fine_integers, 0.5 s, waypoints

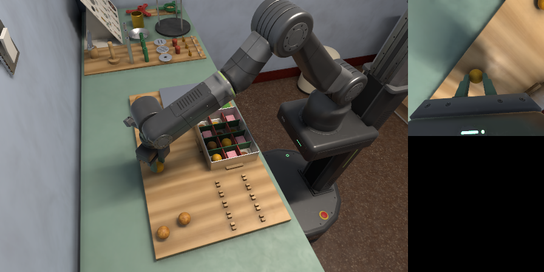R 711 61 54, 0 0 -100, -71 -71 0, 30. Base. Camera 721 536 749, -21 -61 -77, -96 28 3
71095,6132,5412,-29006,12065,-54,2964,0,0,0

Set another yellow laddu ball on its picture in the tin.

67841,4249,11104,-29037,12003,-50,2783,-11,5,-2
